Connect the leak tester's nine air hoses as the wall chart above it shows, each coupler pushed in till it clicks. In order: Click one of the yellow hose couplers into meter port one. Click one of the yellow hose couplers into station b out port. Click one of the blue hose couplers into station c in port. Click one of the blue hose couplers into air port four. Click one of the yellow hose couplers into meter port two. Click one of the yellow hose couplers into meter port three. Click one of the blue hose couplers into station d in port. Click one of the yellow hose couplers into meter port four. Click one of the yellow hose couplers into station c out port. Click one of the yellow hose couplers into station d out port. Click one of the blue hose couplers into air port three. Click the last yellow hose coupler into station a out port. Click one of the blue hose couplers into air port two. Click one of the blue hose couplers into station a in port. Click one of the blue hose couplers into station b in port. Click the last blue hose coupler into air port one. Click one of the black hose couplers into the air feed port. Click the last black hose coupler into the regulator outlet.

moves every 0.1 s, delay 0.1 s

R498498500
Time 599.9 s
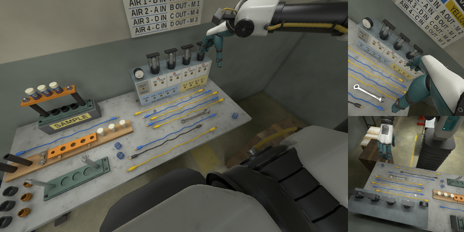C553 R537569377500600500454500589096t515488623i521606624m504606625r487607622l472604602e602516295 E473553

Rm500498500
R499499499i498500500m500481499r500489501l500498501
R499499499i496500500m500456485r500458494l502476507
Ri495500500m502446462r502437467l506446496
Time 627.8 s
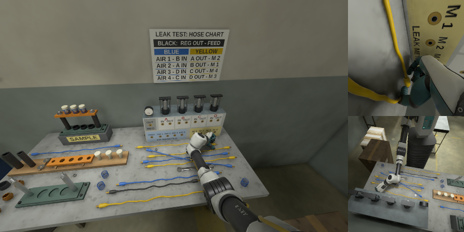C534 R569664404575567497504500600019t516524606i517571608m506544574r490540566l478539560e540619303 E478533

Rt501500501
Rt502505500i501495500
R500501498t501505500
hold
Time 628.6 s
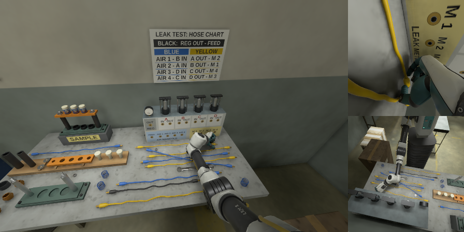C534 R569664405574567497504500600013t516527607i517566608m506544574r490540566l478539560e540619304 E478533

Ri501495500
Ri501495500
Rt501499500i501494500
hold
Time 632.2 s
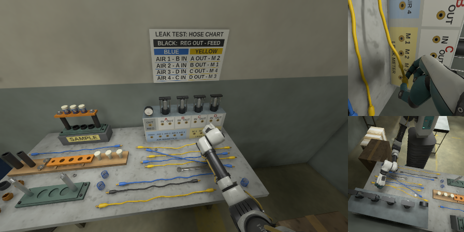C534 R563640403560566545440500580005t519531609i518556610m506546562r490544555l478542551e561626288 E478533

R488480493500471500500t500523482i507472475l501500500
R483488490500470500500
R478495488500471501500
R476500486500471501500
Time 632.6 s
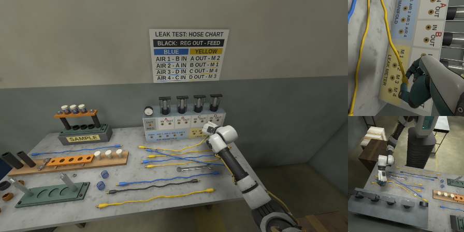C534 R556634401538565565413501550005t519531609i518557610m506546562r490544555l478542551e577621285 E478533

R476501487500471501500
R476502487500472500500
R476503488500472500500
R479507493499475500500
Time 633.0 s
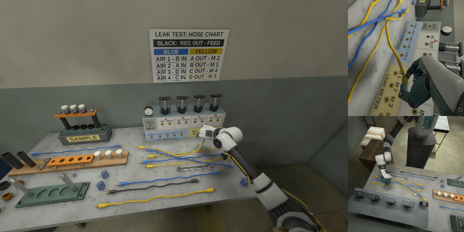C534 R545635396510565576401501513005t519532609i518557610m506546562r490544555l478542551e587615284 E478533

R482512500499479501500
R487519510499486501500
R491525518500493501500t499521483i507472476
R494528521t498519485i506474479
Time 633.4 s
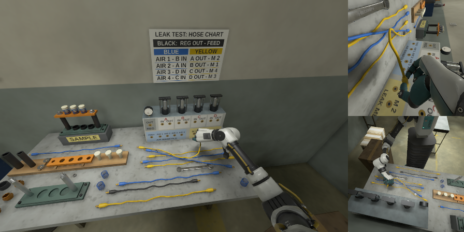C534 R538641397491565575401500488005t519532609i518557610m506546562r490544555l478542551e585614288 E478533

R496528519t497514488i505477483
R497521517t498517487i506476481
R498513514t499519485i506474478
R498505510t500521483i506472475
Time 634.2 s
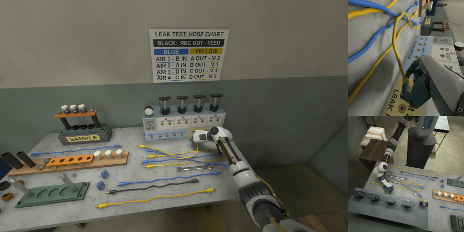C534 R537653408490565575401500487004t515532608i518557611m506546562r490544555l478542550e570616298 E478533

hold
Rm500500501r500500501l500499501
hold
hold
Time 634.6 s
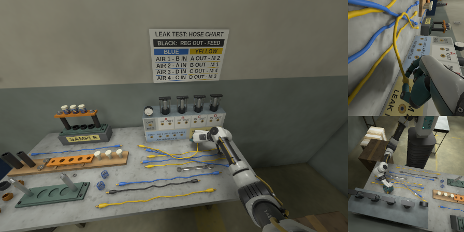C534 R536653408490565575401500487004t515532607i519557611m506546562r490544555l477542550e569616298 E478533

hold
R500498502
R499498505
R499498508
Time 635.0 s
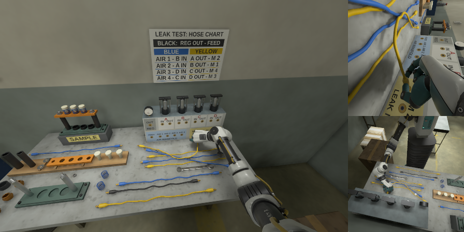C534 R537653409490565575401500487004t514532607i519557611m506546562r490544556l477542551e569616298 E478533

R499498508
R498496507498501499500
R498495505497502499500t502507494i503481486r500499500l501500500
R498495503
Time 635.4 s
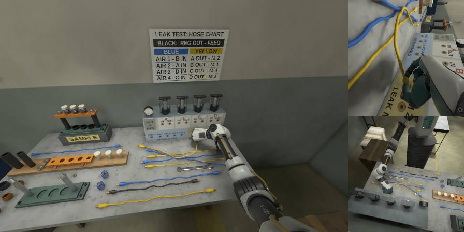C534 R536653412491566574401500487004t514532607i519557611m506546562r490544556l477542551e566614302 E478533

R499496501500501500500t502510493i504479484
Rt502513492i504477482
Rt502516489i505475479
Rt503518488i506473477
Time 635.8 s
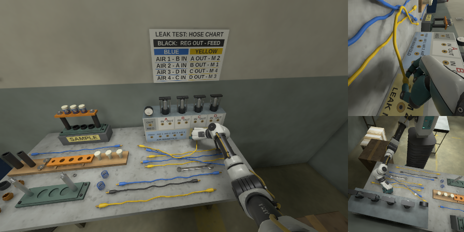C534 R536653413492567574401500488005t515532608i519557611m506546562r490543556l478542551e565614303 E478533

Rt503521485i506471473
R500497498t504522485i507471473
R501497495
R501497492
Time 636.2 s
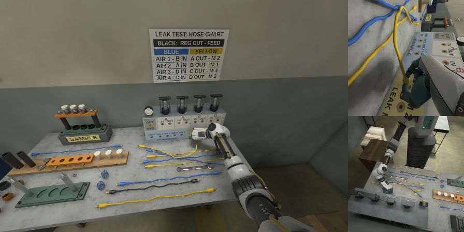C534 R536653412492567574401500489005t515532608i519557611m506546562r490543556l478542551e565614303 E478533

R501497491
R500498492t503519487i506472475
Rt503515489i506475479m500500499r500501499l500501499
Rt502510492i505478483r500501498
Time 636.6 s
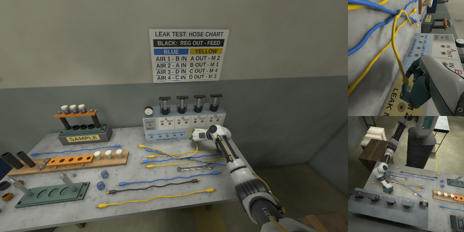C534 R536653410492567574401500489005t516532608i519557611m506546562r490543556l478542550e567616300 E478533

Rt501507494i504481486r500501499
hold
Rm500500501r500500501l501499501
hold
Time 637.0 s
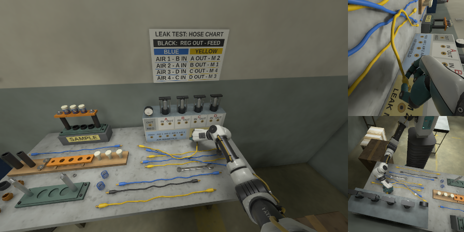C534 R536653410492567574401500489005t517531608i518556610m506546561r490544555l478543550e567616300 E478533

hold
R498498500
R496499502
R496498505
R498497506500499500500
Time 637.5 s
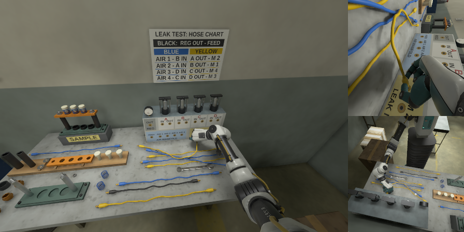C534 R536653410492567574401500489005t517531608i518556610m506546562r490544555l478542550e566616300 E478533

R500497506501497500500
R501497504501495500500
R501496503501496500500t499510493i505480485r500499500
Rt499513491i505478483
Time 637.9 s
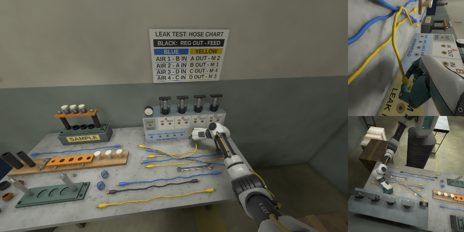C534 R535653413489567574401500485005t518531608i518556610m506546562r490544555l478542550e565613304 E478533

Rt499515490i506476481
Rt499518488i506475479
Rt500521486i507473476
R500496502t500523484i507471474
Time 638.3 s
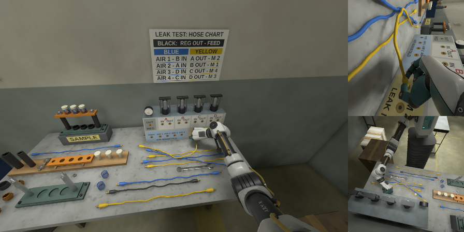C534 R535653413487567574401500483005t518531608i519556610m506546562r490543556l478542550e564612305 E478533

R499495505501499500500
R499495509501498500500i507471473
R499495511500496500500
R499494513501495500500
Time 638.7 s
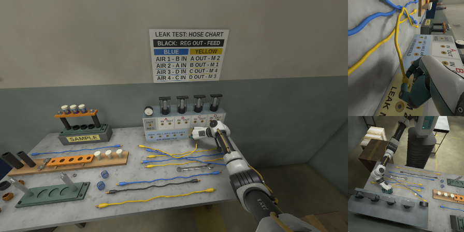C534 R535653415486567573402500481005t518532608i519557610m506546562r490543556l478542550e563611307 E478533

R498493515501495499500
R497494515t501522483i506471477
R498494512501498500500
hold
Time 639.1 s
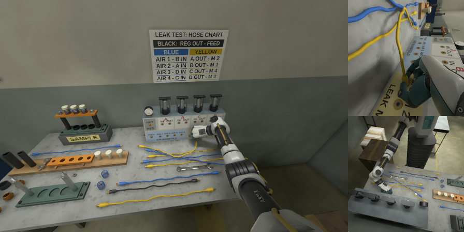C534 R535652418482567572403500476004t522533607i519558609m506546562r490543556l478542550e559605314 E478533

hold
R498496508
R498496509t498521485
hold
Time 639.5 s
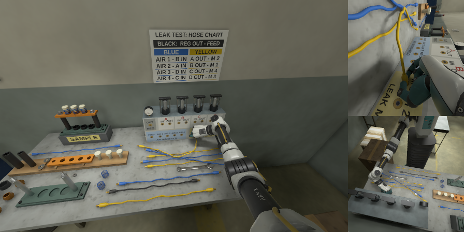C534 R535652418481567572403500474004t523534606i519559609m506546562r490543556l478542550e558603315 E478533

hold
hold
R499497504
R499497500
R500498497
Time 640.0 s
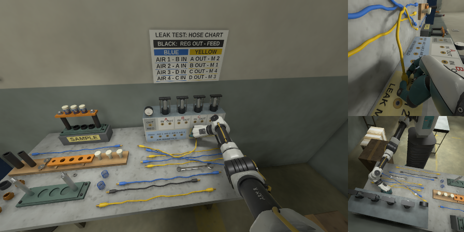C534 R535652418481567572403500474004t523534606i519559609m506546562r490543556l478542550e559603315 E478533

R500499494
R500499494
hold
hold
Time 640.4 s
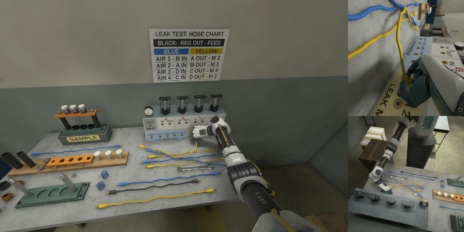C534 R536652416481566573403500475004t522534607i518559610m506546562r490543556l478542550e561606311 E478533

Rt499518489i505476483
Rt500506497i502491496
Rt500499500i500501500
Rt500497499i499504499
Rt501495500i499506499
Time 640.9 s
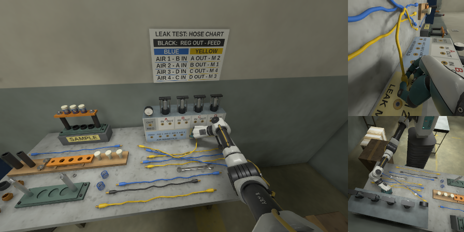C534 R536652416481566573403500475005t522532608i519558610m506546562r490543556l478542550e561607311 E478533

Rt498492499i499509498m500499505r500498504l500498503
Rt496497500i499506499m500499506r500499504l500499503
Ri500502499m500500506r500498507l501498506
Rm500500506l501499503
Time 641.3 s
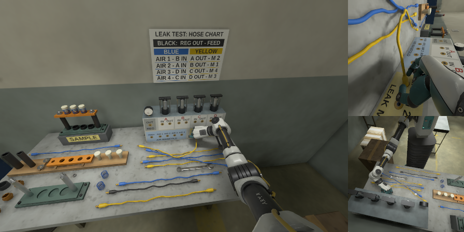C534 R536652416481566572403500475016t520525607i517567609m506545566r490541559l478540553e561607311 E478533

Rt499501499m500499505r500500504
Rm500499504r500500502l500500502
Rt499501500r500500502
hold
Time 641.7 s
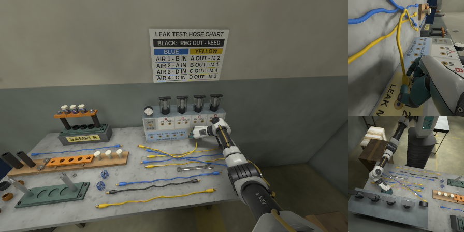C534 R536652416481566572403500475013t518527606i517567608m506544573r490541564l478539557e561607311 E478533

Rm500500501r500500501l500500502
R499496497
R499493496
R500487493
R501479488
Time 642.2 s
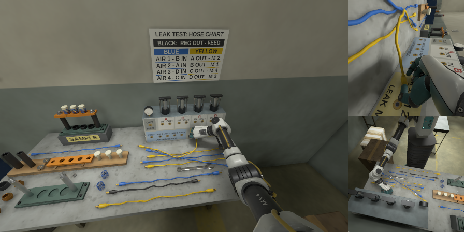C534 R536651415481566572403500475013t517528607i517567608m506544574r490540566l478539559e562607310 E478533

R502471482t500496500i500503500
R503465477
R502467477
R500474481
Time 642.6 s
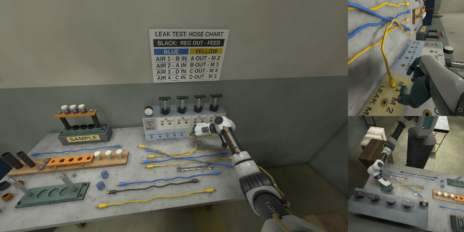C534 R537640408482566573403500475017t517524607i517570608m506544574r490540566l478539559e571610303 E478533

R499484488
hold
hold
hold
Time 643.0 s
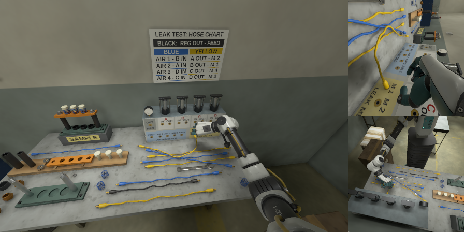C534 R537635404481566572403500475018t517524607i517570608m506544574r490540566l478539559e577610300 E478533

hold
B500501500
B502509500
B506523500
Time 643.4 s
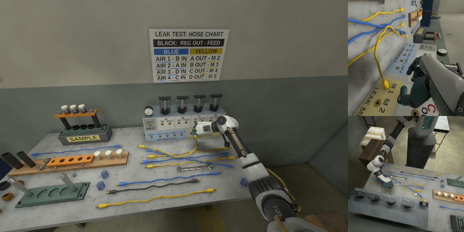C534 R537635404481566572403500475018t517524607i517570608m506544574r490540566l478539559e577610300 E478533

B510538500
B512546500
B512546501
R501499500 B510538501
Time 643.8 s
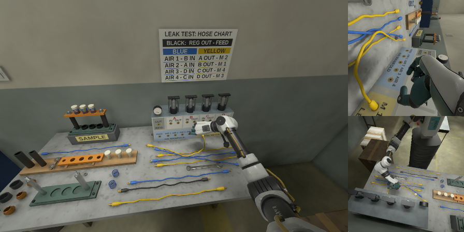C534 R535634404481566573403500475018t517524607i517570608m506544574r490540566l478539559e579611300 E478533

B506523500
hold
hold
hold
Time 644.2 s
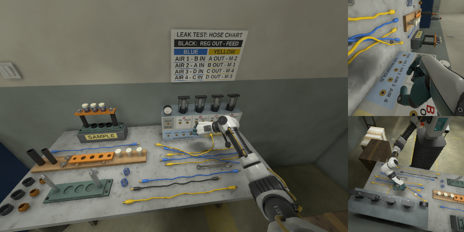C534 R539635405482566573403500475018t517524607i517570608m506544574r490540566l478539559e580610300 E478533

hold
hold
hold
hold
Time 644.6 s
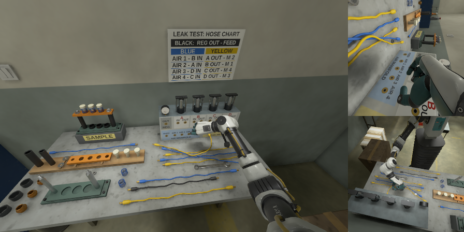C534 R536635404481566572403500475018t517524607i517570608m506544574r490540566l478539559e577610300 E478533

hold
hold
hold
hold
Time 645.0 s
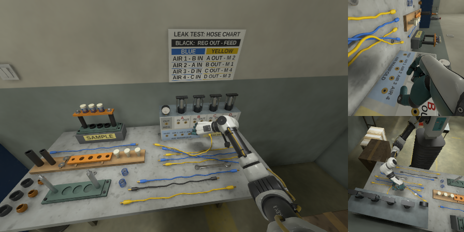C534 R537635405481566572403500475018t517524607i517570608m506544574r490540566l478539559e577610300 E478533

R495498498498503501500
R491499498494506502500
R486501498489511505500
R482502498486516507500
